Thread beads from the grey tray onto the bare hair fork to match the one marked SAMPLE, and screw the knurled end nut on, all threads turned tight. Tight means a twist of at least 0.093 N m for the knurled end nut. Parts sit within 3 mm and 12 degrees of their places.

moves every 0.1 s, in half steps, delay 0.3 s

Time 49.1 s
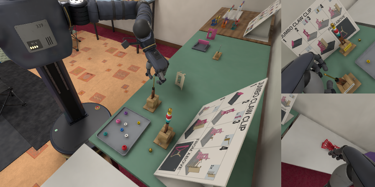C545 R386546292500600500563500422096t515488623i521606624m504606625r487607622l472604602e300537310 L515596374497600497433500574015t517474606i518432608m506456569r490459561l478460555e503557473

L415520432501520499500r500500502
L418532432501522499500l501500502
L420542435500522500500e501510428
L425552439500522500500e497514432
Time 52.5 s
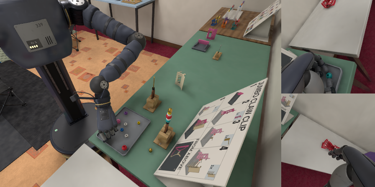C545 R386546292500600500563500422096t515488623i521606624m504606625r487607622l472604602e300537310 L462640331500600500476500597007t518469606i518438608m506456574r490459566l479461559e495582425

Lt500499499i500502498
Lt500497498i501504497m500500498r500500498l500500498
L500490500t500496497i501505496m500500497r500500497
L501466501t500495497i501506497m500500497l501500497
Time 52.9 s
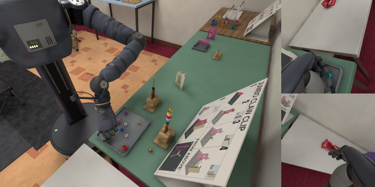C545 R386546292500600500563500422096t515488623i521606624m504606625r487607622l472604602e300537310 L462640331500600500476500597004t517468607i518442609m506456574r490459566l479461559e495582425

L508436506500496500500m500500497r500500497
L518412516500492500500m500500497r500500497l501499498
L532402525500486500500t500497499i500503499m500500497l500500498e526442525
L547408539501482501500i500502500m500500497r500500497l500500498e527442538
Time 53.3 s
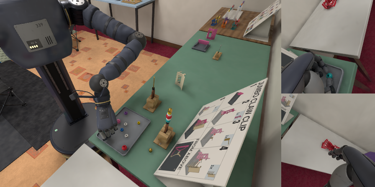C545 R386546292500600500563500422096t515488623i521606624m504606625r487607622l472604602e300537310 L462635331500600500476500597002t518467606i519443607m506456571r490460563l479461557e497579426

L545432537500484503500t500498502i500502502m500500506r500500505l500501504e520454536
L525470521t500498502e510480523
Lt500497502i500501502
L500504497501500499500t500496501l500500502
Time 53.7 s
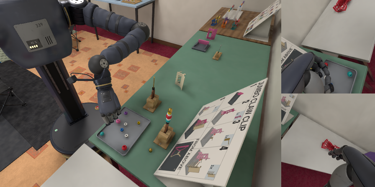C545 R386546292500600500563500422096t515488623i521606624m504606625r487607622l472604602e300537310 L470615338499600500465500594000t518462604i519448606m507456567r491460560l479460554e502568433

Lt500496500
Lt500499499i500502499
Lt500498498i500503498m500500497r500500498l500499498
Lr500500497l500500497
